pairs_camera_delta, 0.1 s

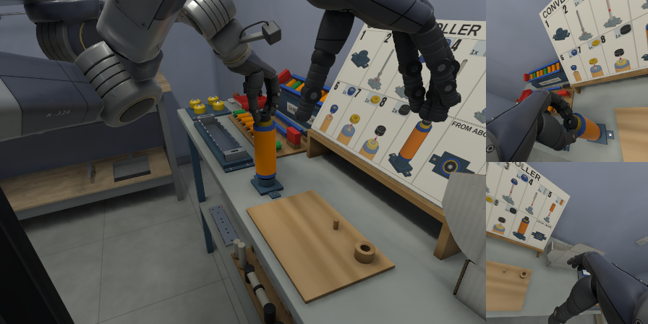R 121 -56 303, 7 88 47, 100 -6 -4, 96, tips 15 -12 123, 21 106 124, 4 106 125, -13 107 122, -28 104 102. L 44 -108 652, 8 88 47, -61 41 -67, 30, tips 15 -24 125, 24 -69 125, 6 -70 126, -10 -40 66, -21 -39 60. Base. Camera 412, -7 -88 -48

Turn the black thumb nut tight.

R: position x=+1 y=+1 z=+0 rotation rx=+0.1 ry=+0.0 rz=+0.0 | L: position x=+1 y=+1 z=+0 rotation rx=+0.3 ry=-0.3 rz=+0.6 grip=-8 thumb thumb_x=+0 thumb_y=-6 thumb_z=+0 index index_x=+0 index_y=+5 index_z=+0 middle middle_x=+0 middle_y=+6 middle_z=+0 ring ring_x=+0 ring_y=+0 ring_z=+0 little little_x=+0 little_y=+0 little_z=+0 | base forward=+0 left=+0 turn_left=+0.0
